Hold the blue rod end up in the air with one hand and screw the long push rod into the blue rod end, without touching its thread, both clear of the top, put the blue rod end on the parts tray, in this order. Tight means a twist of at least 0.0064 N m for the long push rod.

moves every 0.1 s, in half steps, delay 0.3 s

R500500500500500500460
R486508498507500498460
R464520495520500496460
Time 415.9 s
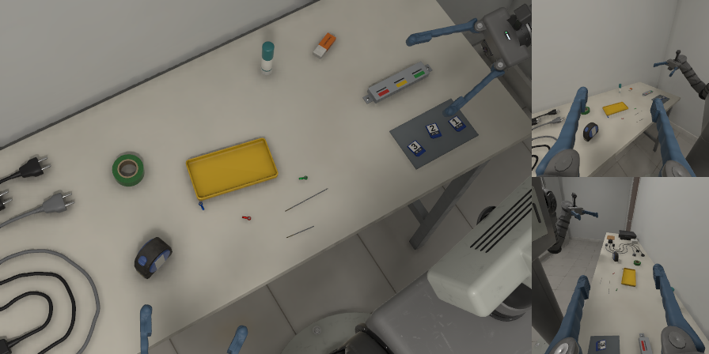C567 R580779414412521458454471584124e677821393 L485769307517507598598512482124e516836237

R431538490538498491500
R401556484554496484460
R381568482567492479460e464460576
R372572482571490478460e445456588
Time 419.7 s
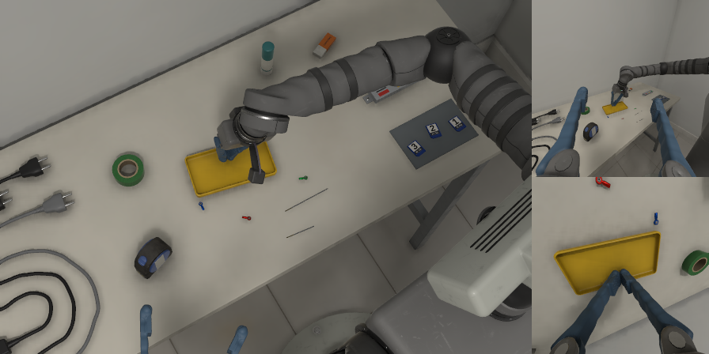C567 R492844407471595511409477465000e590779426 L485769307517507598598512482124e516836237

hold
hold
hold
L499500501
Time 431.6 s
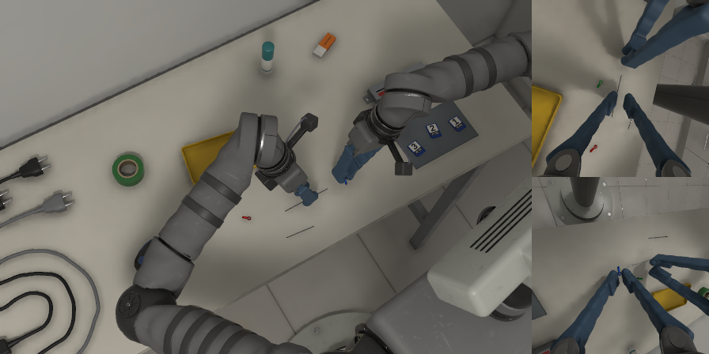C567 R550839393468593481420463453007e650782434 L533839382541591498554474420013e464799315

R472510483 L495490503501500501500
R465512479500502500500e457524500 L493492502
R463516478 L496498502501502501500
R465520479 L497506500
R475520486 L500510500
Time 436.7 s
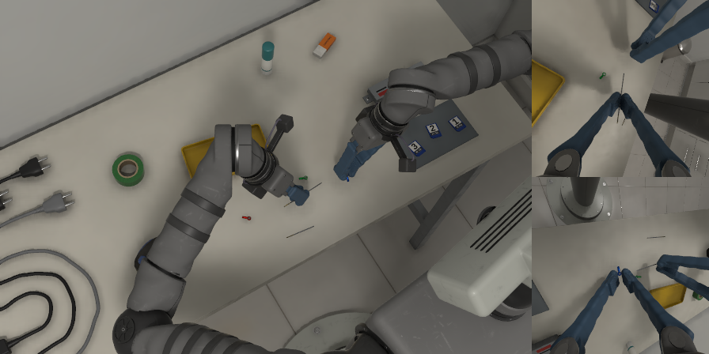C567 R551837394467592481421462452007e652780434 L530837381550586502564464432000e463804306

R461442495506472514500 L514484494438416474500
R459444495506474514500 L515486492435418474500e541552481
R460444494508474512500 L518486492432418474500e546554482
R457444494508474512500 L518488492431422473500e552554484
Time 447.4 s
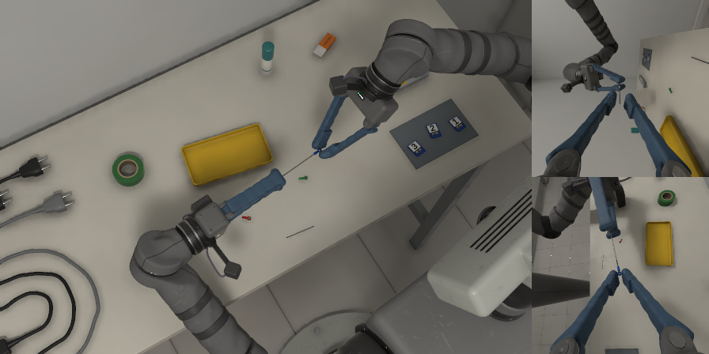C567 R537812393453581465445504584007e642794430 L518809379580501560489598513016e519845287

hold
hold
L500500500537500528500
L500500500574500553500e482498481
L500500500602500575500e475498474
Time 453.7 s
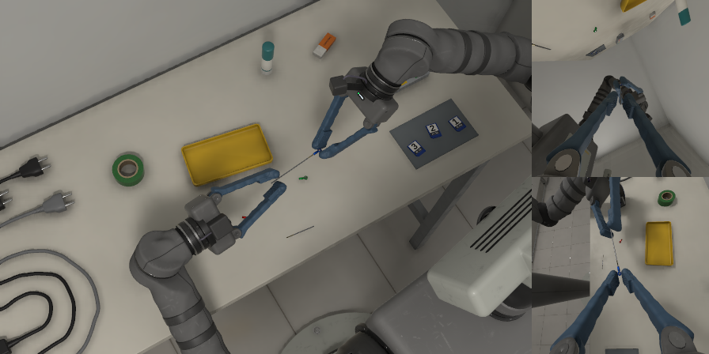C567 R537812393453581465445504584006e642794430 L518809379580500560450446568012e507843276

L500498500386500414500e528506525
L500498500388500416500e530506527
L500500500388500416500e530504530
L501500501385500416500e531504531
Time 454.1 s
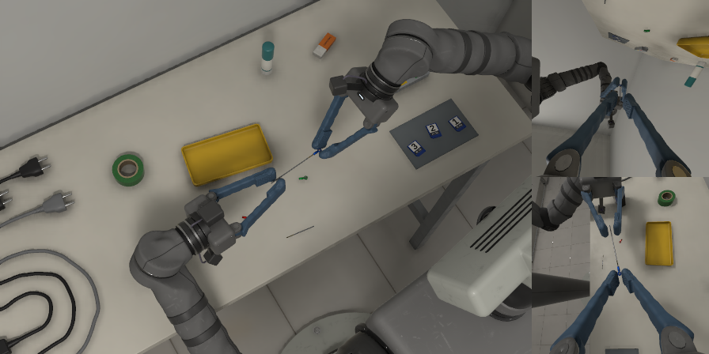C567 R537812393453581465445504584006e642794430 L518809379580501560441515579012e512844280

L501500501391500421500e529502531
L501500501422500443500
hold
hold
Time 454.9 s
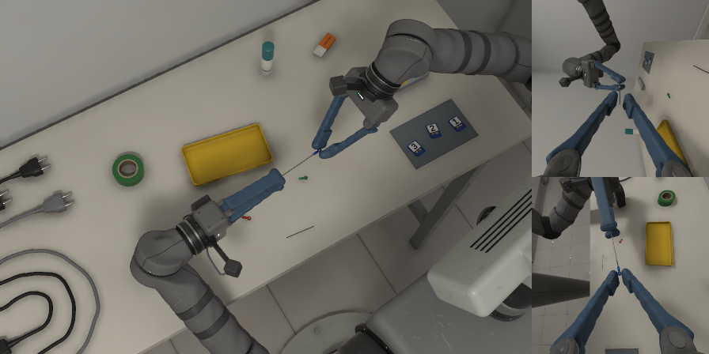C567 R537812393453581465445504584006e642794430 L518809379580501560496600504012e520845287

hold
hold
L499500499506500505500
L499500499537500528500
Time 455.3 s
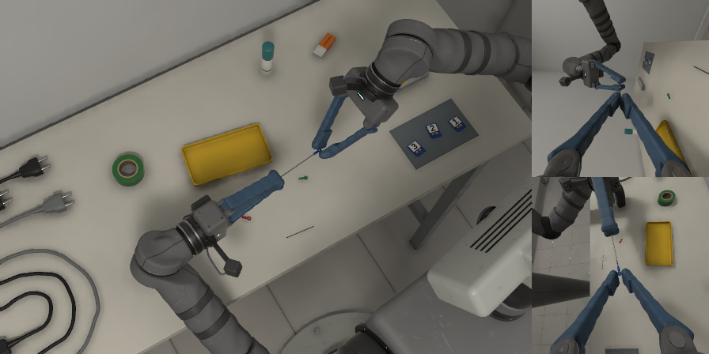C567 R537812393453581465445504584006e642794430 L518809379580501560496600504000e520845287

L499500499574500555500
L500500500600500574500e472498472
L500500500609500582500e472496472
L500500500612500584500e470496473
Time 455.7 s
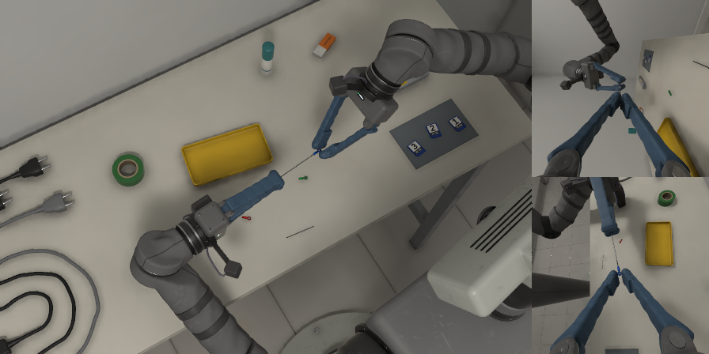C567 R537812393453581465445504584006e642794430 L518809379580501560492599509000e519845287

L499500499614502586500e469494472
L499500499614502586500e470494473
L499500499614502583500e472494475
L500500500614500583500e472494475
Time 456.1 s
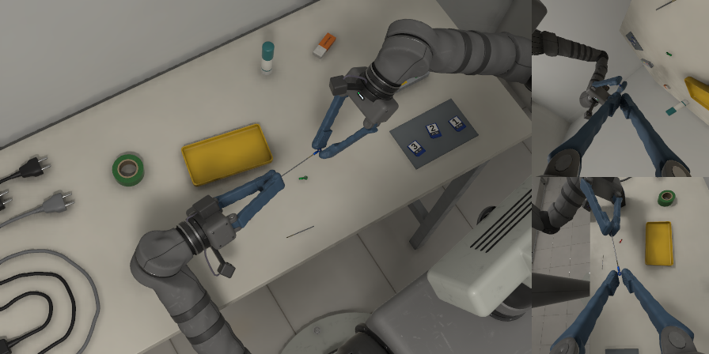C567 R537812393453581465445504584006e642794430 L518809379580501560450555566000e514845282

L500500500614500583500e473492476
L500500500614500586500e475492477
L499500499614500586500e476492479
L499500499614500586500e478492480
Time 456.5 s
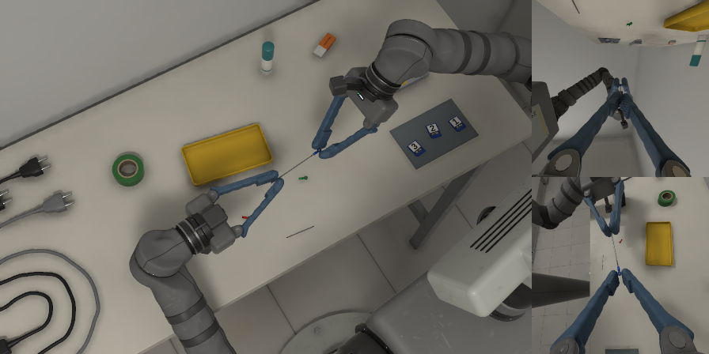C567 R537812393453581465445504584006e642794430 L518809379580500560442476578000e509844278

L499500499615500584500e479492481
L500500500614500583500e481492483
L500500500614502583500e481492485
L500502500612500584500e481492485
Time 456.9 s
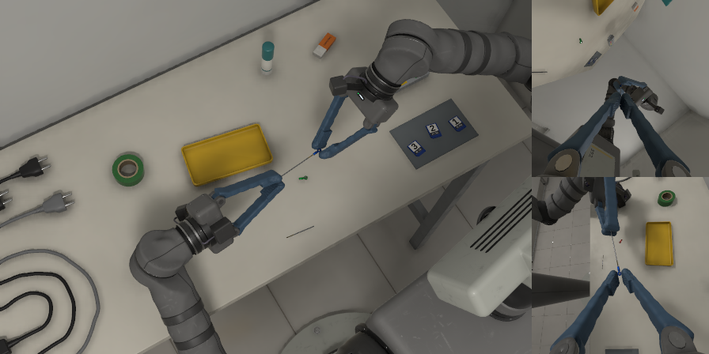C567 R537812393453581465445504584006e642794430 L518809379580501560472412539000e505842274

L499500499614502586500e482492487
L499500499615500584500e484492488
L499500499615502584500e484492488
L500500500614502583500e485492489
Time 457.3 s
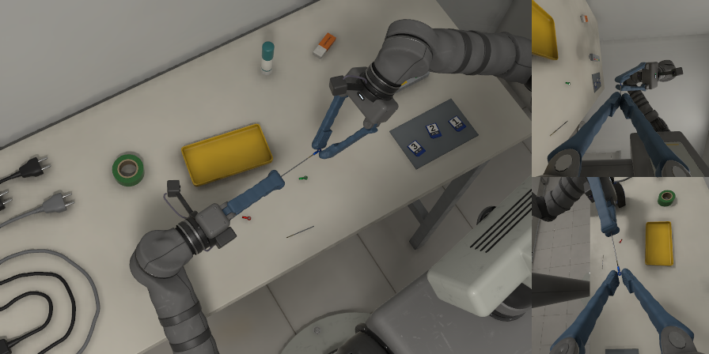C567 R537812393453581465445504584006e642794430 L518809379580501560520405474000e502841271

L500500500612500584500e485492489
L499500499614500586500e487494491
L499500499614500586500e487494491
L499500499614502586500e487494494
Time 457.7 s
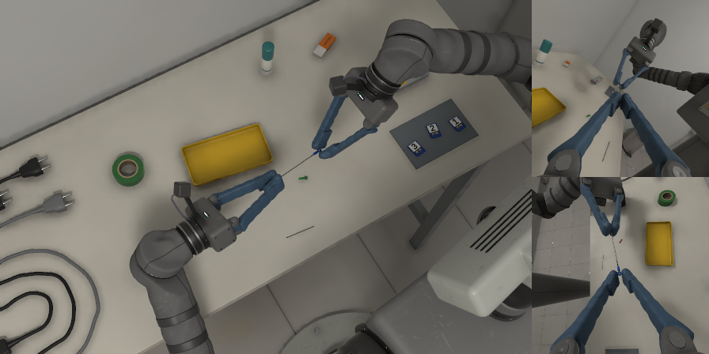C567 R537812393453581465445504584006e642794430 L518809379580500560555460426000e499840269

L500500500614502586500e487494494
L500500500615502584500e487494494
L500500500608502580500e490494493
L499500499577500555500
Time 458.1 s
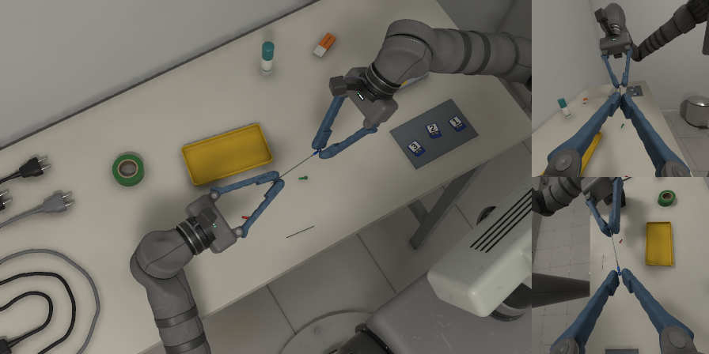C567 R537812393453581465445504584006e642794430 L518809379580501560554542427000e497839268

L499500499540500530500
hold
hold
hold
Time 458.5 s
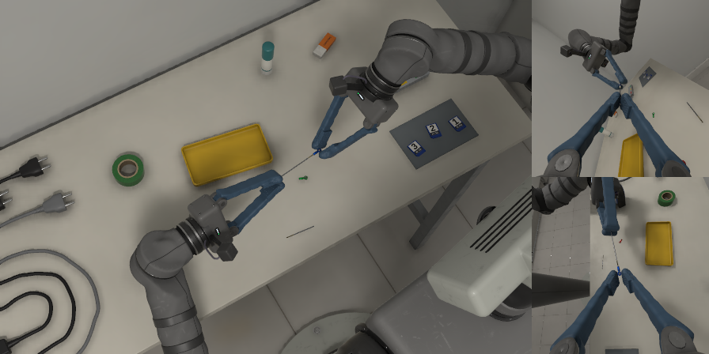C567 R537812393453581465445504584006e642794430 L518809379580501560525590465000e495838267

L499500499500500500510
L499500499500500500506
hold
hold
L500500500494500495500
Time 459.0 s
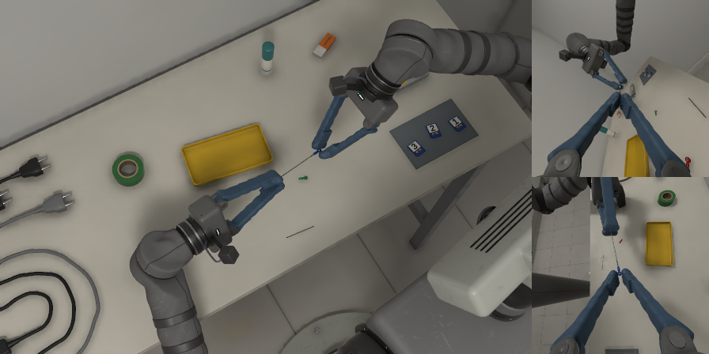C567 R537812393453581465445504584006e642794430 L518809379580501560523592468000e495838267

L501500501463500472500
L501500501428500446500
L500500500400500426500e509504508
L500500500391500418500e513506509
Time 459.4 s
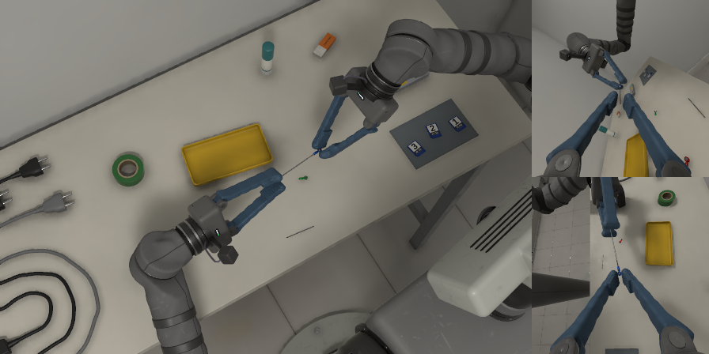C567 R537812393453581465445504584006e642794430 L518809379580501560525591466012e495838267

L500500500388498416500e516508509
L500500500386498414500e513506506
L500500500385498416500e512506508
L500500500385500416500e513506509
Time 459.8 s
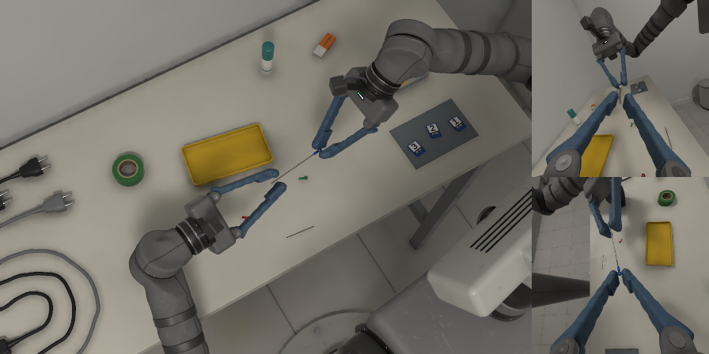C567 R537812393453581465445504584006e642794430 L518809379580501560554543427012e496838268

L500500500388500416500e515506511
L500500500388498416500e515508511
L500500500386498414500e516508509
L500500500385500416500e516508512
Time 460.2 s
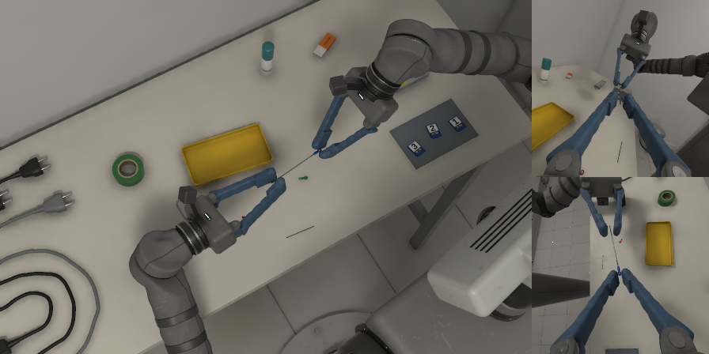C567 R537812393453581465445504584006e642794430 L518809379580501560556462426012e498839269

L500500500385500416500e518508513
L500500500386500417500e516508515
L500500500386498417500e518508513
L501500501386498414500e519508515
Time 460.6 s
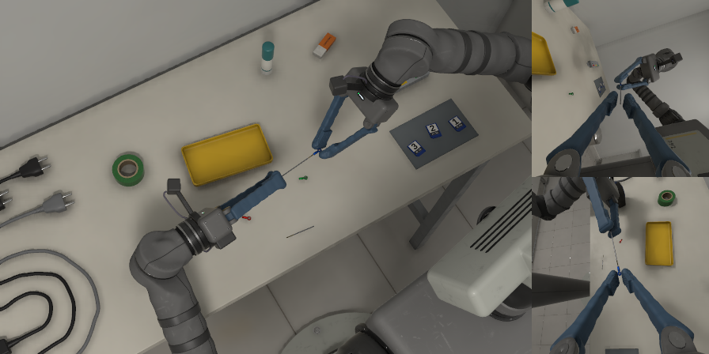C567 R537812393453581465445504584006e642794430 L518809379580501560521406473012e501841271

L501500501386498414500e521508516
L500500500386500414500e521508519
L500500500386500417500e522508520
L500500500386500417500e522508523
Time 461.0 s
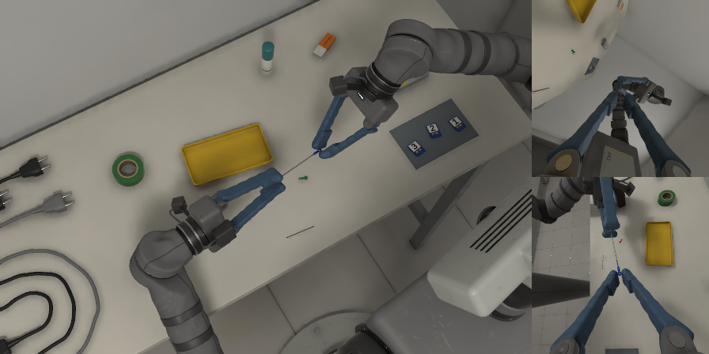C567 R537812393453581465445504584006e642794430 L518809379580501560479407530012e504842273

L500500500385500416500e525506523
L500500500386500414500e525506523
L500500500386500414500e527506524
L500500500386500417500e527506527
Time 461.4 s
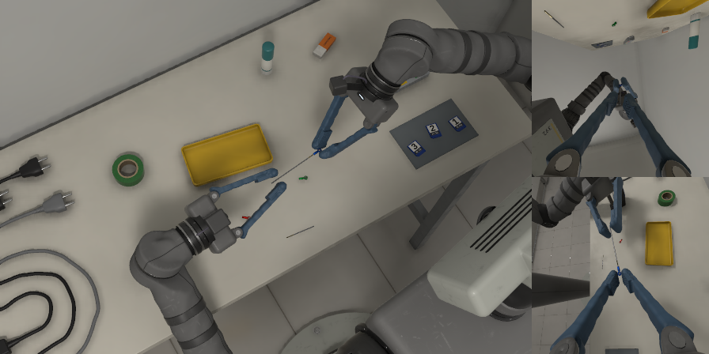C567 R537812393453581465445504584006e642794430 L518809379580501560444464575012e508843276

L501500501386500417500
L500498500386500417500
L500500500385500416500
L500500500392500420500e531504531
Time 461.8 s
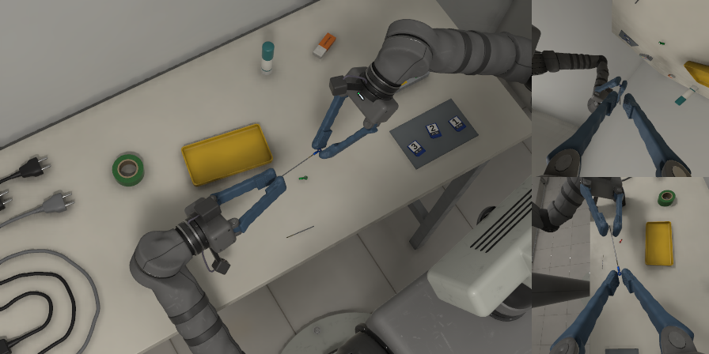C567 R537812393453581465445504584006e642794430 L518809379580501560449554567012e513844280

L500500500423500442500
hold
L500500500485500489500
L500500500496500499488
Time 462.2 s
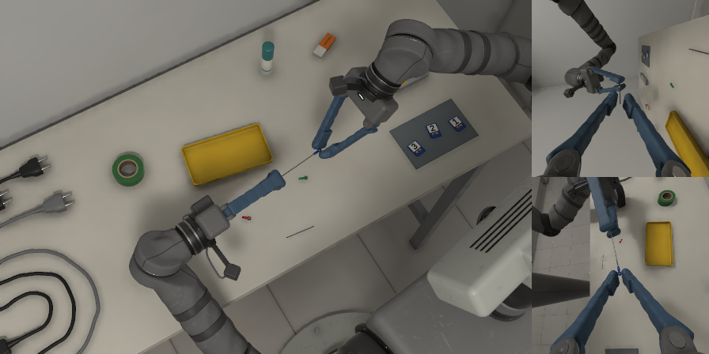C567 R537812393453581465445504584006e642794430 L518809379580501560488598515012e517845285

hold
hold
hold
hold
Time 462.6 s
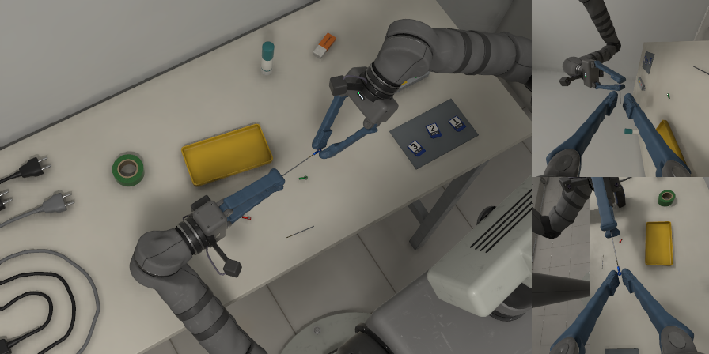C567 R537812393453581465445504584006e642794430 L518809379580501560496600504012e519845287

hold
L500500500507500504500
L500500500537500528500
L500500500572500554500
L500500500600500574500e472498472
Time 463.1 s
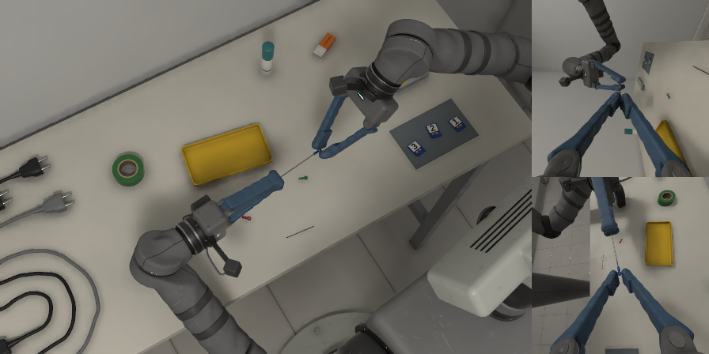C567 R537812393453581465445504584006e642794430 L518809379580501560496600504000e519845287

L500500500612500582500e472496472
L500500500614502583500e473496473
L500500500612500584500e470494473
L500500500612500584500e470494473
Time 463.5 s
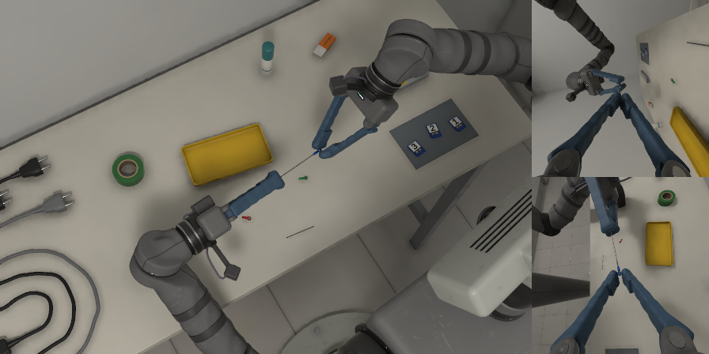C567 R537812393453581465445504584006e642794430 L518809379580501560472589536000e516845283

L500500500614500586500e472494475
L500502500614500586500e473492476
L500500500614502586500e473492479
L500500500614502583500e475492480
